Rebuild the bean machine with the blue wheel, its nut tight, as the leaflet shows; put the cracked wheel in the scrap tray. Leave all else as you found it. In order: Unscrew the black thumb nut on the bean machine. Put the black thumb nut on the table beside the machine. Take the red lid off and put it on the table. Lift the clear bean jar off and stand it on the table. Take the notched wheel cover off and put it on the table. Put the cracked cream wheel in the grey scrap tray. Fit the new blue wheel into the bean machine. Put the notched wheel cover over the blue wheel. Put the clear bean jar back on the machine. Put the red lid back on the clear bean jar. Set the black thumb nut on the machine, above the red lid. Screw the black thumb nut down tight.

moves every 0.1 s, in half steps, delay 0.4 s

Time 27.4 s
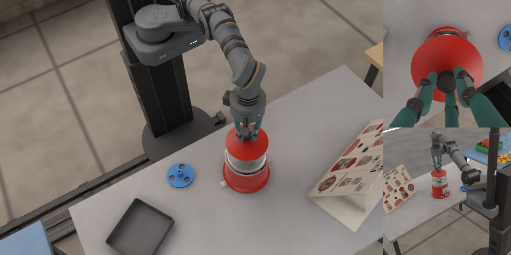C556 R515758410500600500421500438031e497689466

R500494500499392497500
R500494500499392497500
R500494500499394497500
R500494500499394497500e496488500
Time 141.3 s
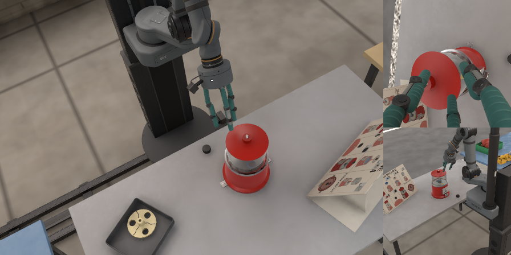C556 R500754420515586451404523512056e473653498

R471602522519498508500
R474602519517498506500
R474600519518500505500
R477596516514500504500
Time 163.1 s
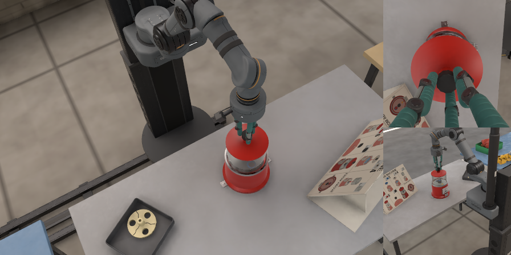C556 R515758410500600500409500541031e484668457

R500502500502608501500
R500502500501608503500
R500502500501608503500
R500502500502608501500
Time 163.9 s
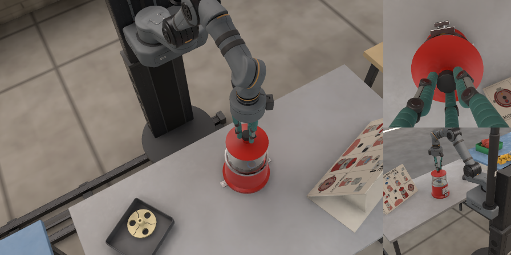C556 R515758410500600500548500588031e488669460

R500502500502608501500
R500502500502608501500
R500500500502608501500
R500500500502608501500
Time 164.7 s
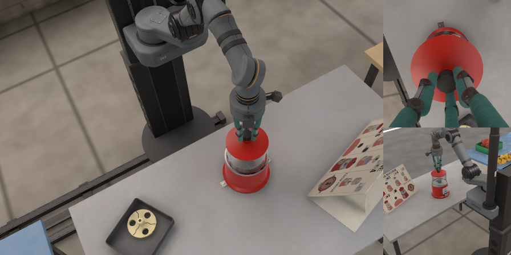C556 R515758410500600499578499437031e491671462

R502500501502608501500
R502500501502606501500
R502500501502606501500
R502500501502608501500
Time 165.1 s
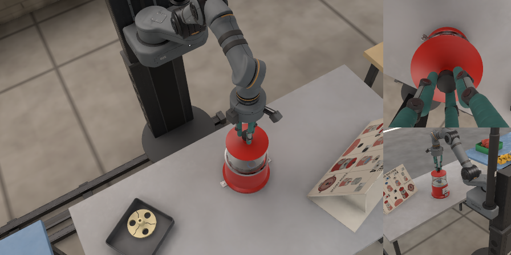C556 R515758410500600499507499400031e493673463

R502500501502600501500
R502500501500562500500
R502500501500522500500
hold
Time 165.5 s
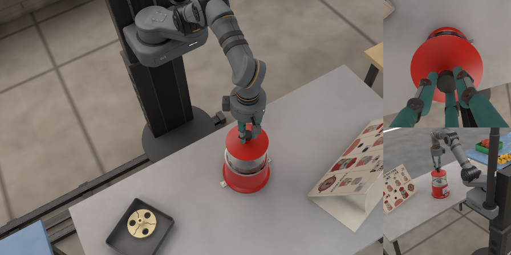C556 R515758410500600499440500420031e494675464

hold
R503500499502500501511
hold
hold
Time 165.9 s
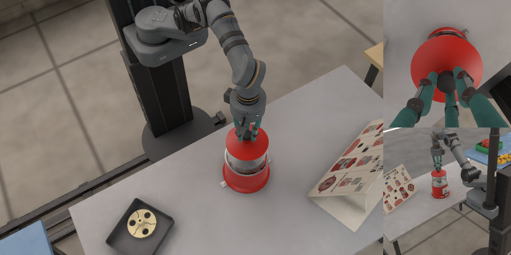C556 R515758410500600499409500458031e495677465

hold
R497500501500492500500
R496500500500454500500
R498500499501414498500
R500500500501396498500
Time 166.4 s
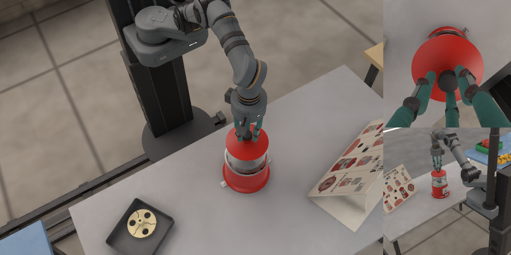C556 R516758410500600500409500458038e495677464

R500500500498392499500
R500500500498392499500
R500500500501392498500
R500500500501392498500
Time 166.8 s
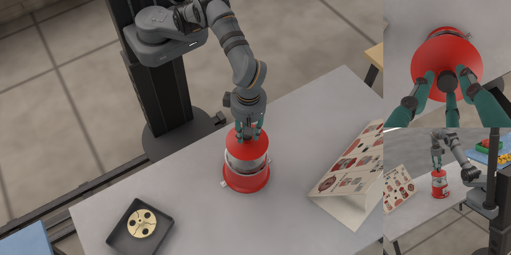C556 R515758410500600500429500430042e494676464

R498500499500392500500
R500500500500392500500e499498497
R502500501501394498500
R500500500501394498500
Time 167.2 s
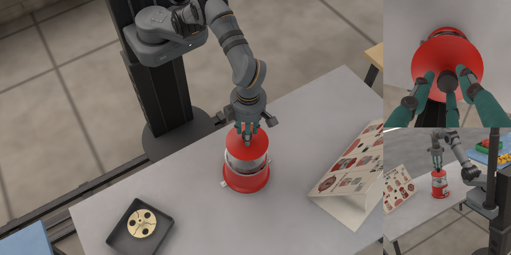C556 R515758410500600500493500400042e493673463

R498500499500392500500
R498500499500392500500
R502500501501392498500
R502500501501392498500
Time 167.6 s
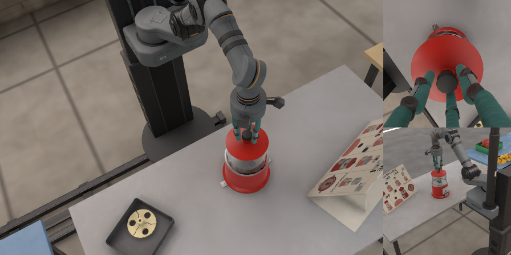C556 R516758410500600500575500434042e492672462

R498500499500394500500
R498500499500394500500
R499500502501392498500
R500500500501392498500
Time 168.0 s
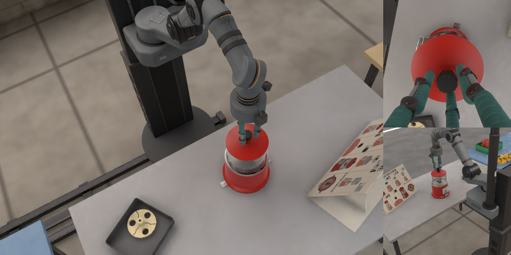C556 R516758410500600500599500511042e490670461

R500500500500392500500
R500500500500392500500
R500500500500394500500
R500500500501394498500
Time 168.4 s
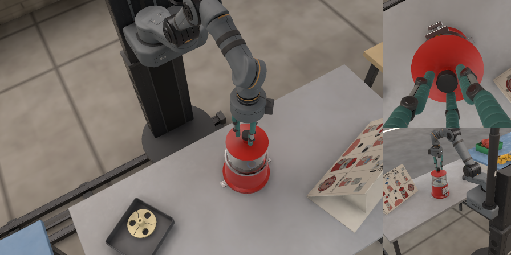C556 R515758410500600500560500580042e488669460

R500500500501392498500
R500500500500392500500
R500500500500392500500
R499500502500392500500e498502496
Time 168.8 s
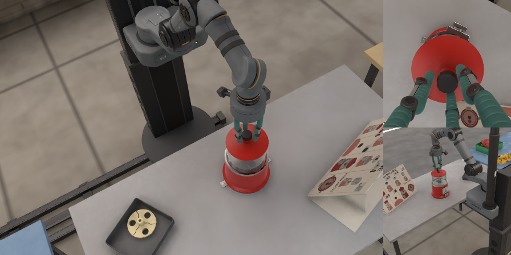C556 R515758410500600499482501598042e486668458

R500500500500400500500
R502500501500438500500
hold
hold
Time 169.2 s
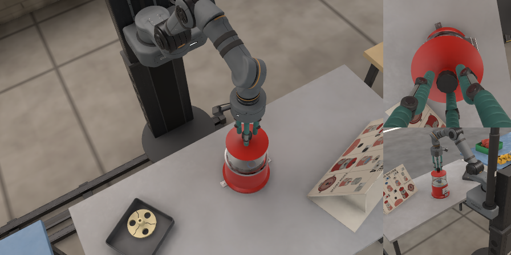C556 R515758410500600500416500554042e484668457

R498500499500502500477
hold
hold
hold
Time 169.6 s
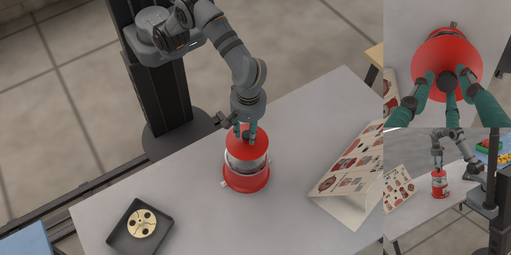C556 R516758410500600500400500508042e484668457

hold
hold
hold
hold
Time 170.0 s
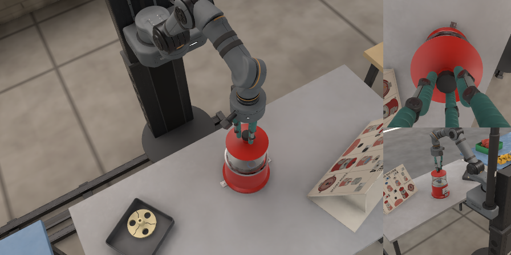C556 R515758410500600500400500509032e484668457

R500500500500506500500
R500500500500544500500
R500500500500586500500
R500502500500604500500
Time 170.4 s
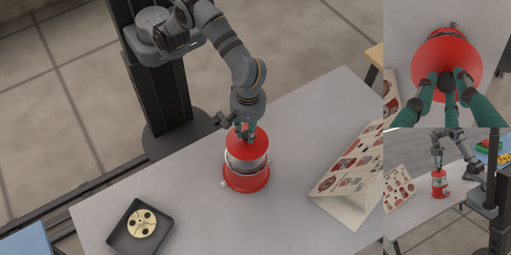C556 R515758410500600500400500509031e484668457

R500502500500608500500
R500502500500608500500
R500502500500608500500
R500502500502608501500
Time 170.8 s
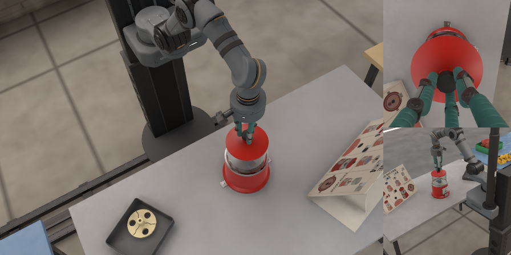C556 R515758410500600500409500541031e484668457

R500502500502608501500
R500500500499608502500
R500500500499608502500
R500500500501608503500
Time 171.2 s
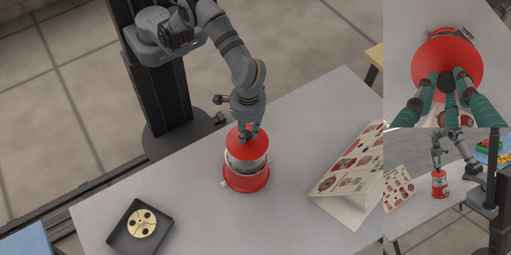C556 R515758410500600500468500595031e486668458

R500500500502606501500
R500500500501606503500e516508508
R500500500501608503500
R500500500501608503500
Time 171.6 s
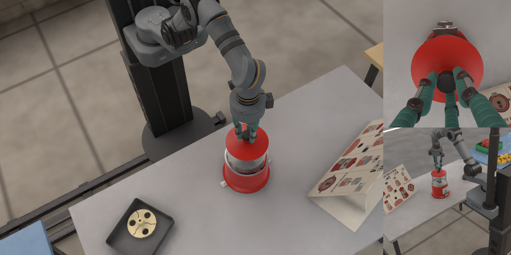C556 R515758410501600500548500588031e488669459

R500500500502608501500
R500500500502608501500
R500500500502608501500
R500500500502608501500
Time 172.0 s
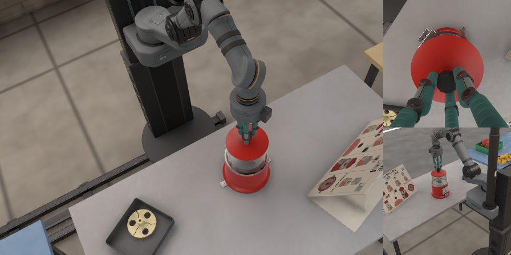C556 R515758410500600500597500524031e490670461

R500500500502608501500
R500500500502608501500
R500500500502608501500
R502500501502608501500
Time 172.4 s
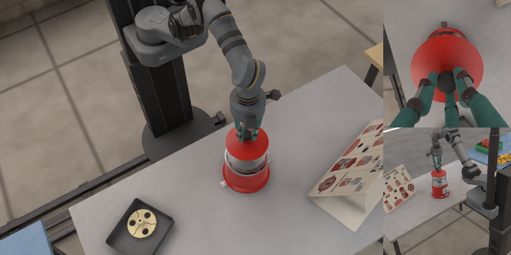C556 R515759410500600500589499454031e491671462

R502500501502608501500
R502500501502606501500
R502500501502606501500
R502500501502608501500e509518501
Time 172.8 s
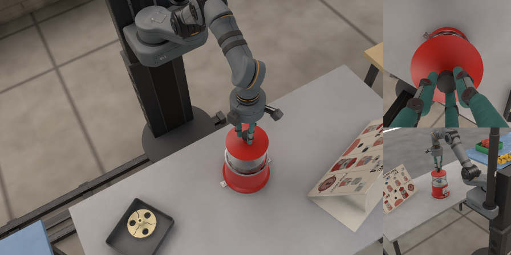C556 R515759410500600500517500401031e493673463

R502500501502600501500
R502500501502562501500
R503500499502522501500
hold
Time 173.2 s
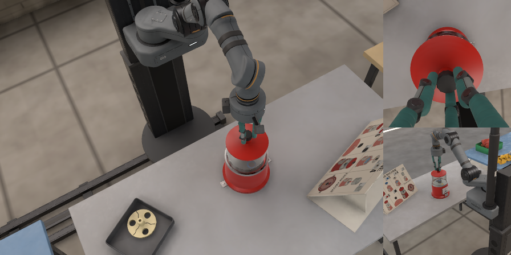C556 R515759410501600500440500420031e494675464

hold
R502500501502498501511
hold
hold
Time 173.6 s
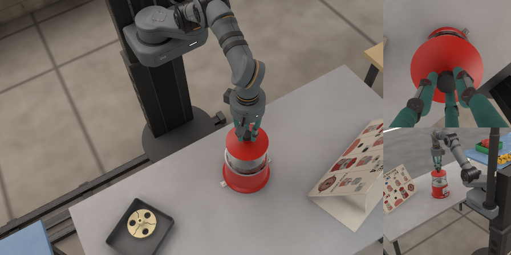C556 R515759410500600499409500458031e495677465

R498500499
R498500499500492500500
R500500500500454500500
R502500501500414500500
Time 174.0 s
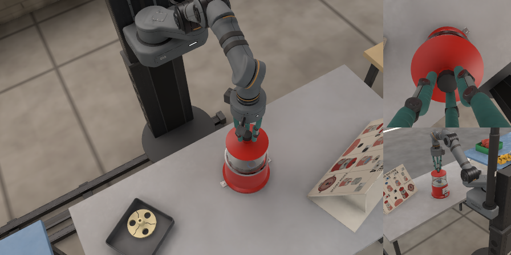C556 R516759410500600500409500458038e495677465

R500500500500398500500
R498500499501394498500
R500500500501394498500
R500500500501394498500
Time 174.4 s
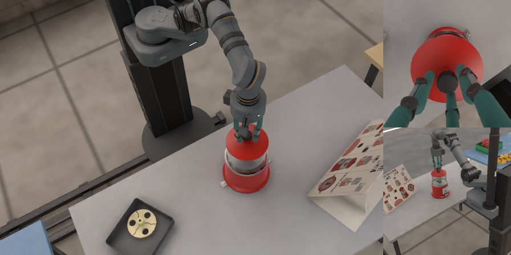C556 R515759410500600500417500445042e495677464

R500500500498394499500
R500500500498394499500
R500498500501394498500
R498500499503394499500
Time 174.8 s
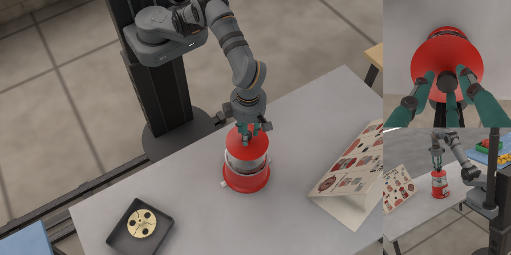C556 R515759410500600500481500402042e494674463

R498500499500392500500
R500500500500392500500
R501500503501394498500
R499500502501394498500e497498498
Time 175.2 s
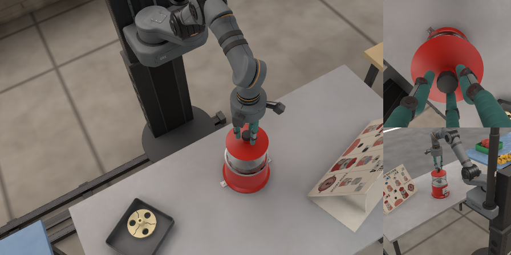C556 R516758410500600500559500419042e492672462

R498500499501394498500
R500500500500394500500
R500500500500394500500
R500500500501402498500
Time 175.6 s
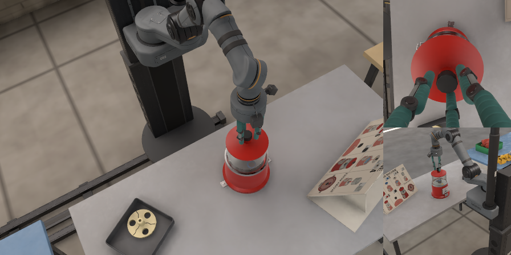C556 R516759410500600500599500487042e491670461

R500500500501438498500
hold
hold
R500500500500502500477
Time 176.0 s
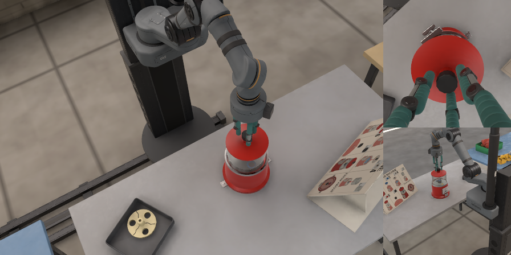C556 R515759410500600500577500563042e489669460

R500500500
R500500500500500500500
hold
hold
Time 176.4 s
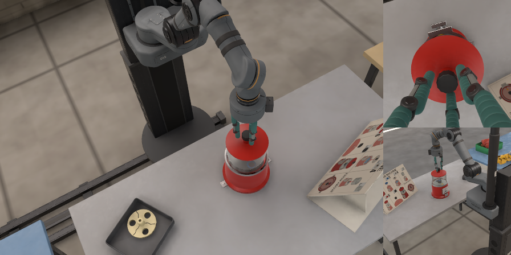C556 R515759410500600500557500582042e488669460

hold
R500500500500508500500
R500500500500544500500
R500500500500584500500
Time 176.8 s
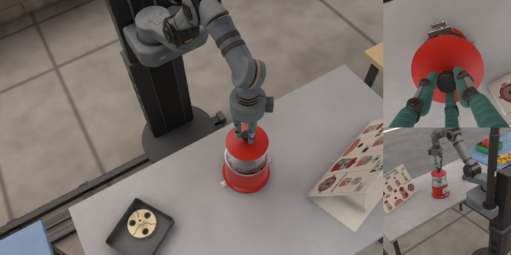C556 R515759410500600500557500582031e488669460

R500500500499602502500
R500500500499604502500
R500500500502604501500
R500500500502606501500
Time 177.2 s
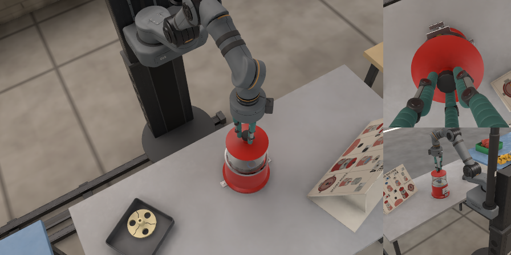C556 R515759410500600500568500573031e489669460

R500500500501606503500
R500500500501604503500
R500500500499604502500
R500500500499606502500
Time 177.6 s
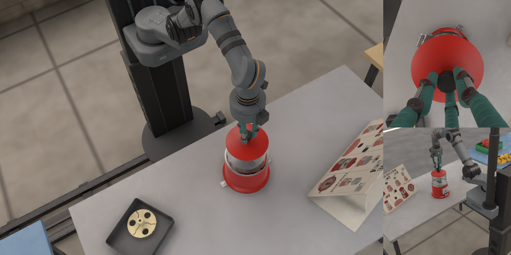C556 R515759410500600500599500513031e490670461

R500500500502606501500
R500500500502604501500
R500500500501604503500
R500500500501598503500e511516505
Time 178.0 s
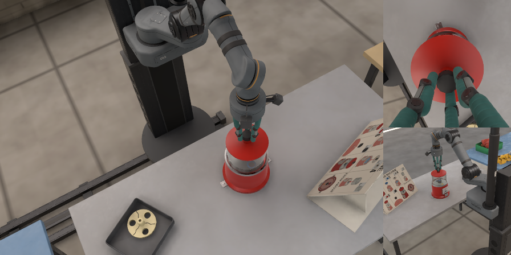C556 R515759410500600500572500430031e492671462

R500500500502562501500
hold
R500500500500506500500
hold
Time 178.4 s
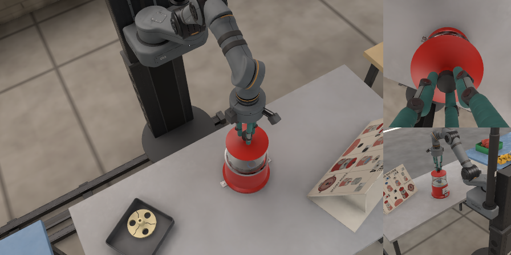C556 R515759410501600500500500400031e493673463

hold
R500500500500504500519
hold
hold
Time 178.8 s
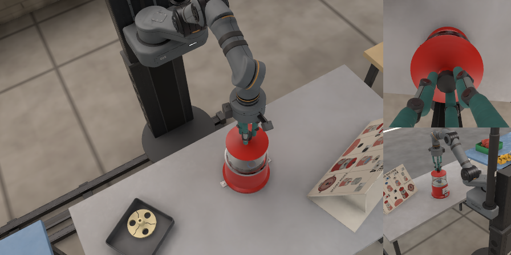C556 R515759410500600500474500403030e494675464

hold
hold
hold
R500494500500500500520
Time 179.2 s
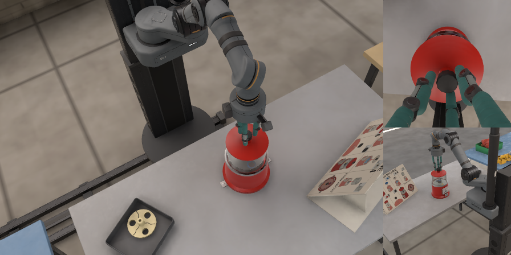C556 R515759410500600500473500404042e494675464

R500466500
R499436502
R495418511
R487414520
R480420530
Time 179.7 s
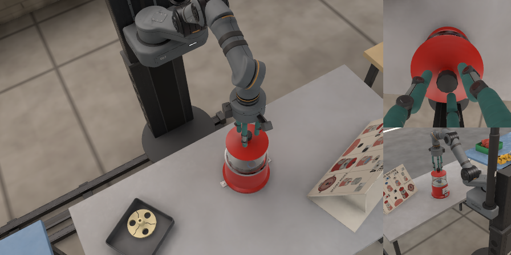C556 R515758410500600500472500404050e494675464

R475430539
R475444539
R481456533
R489476517
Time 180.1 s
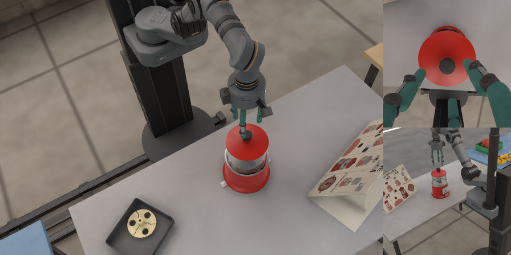C556 R514742412500600499472500404070e491669467

hold
R500502500
hold
hold
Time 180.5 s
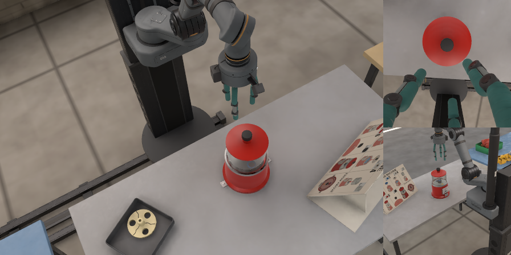C556 R509728420501600499472499404070e486663474

hold
hold
hold
hold
